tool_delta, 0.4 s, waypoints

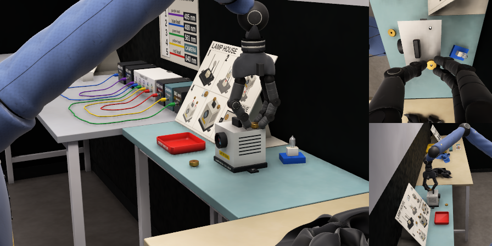R 167 396 1537, 1 100 0, 95 -1 30, 14, tips 0 -20 177, 15 17 178, -15 17 179. Base. Camera 525, -1 25 97, 100 3 0

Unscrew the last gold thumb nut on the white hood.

R499501499500500452487t500522490i500487494m500485493 B500500500
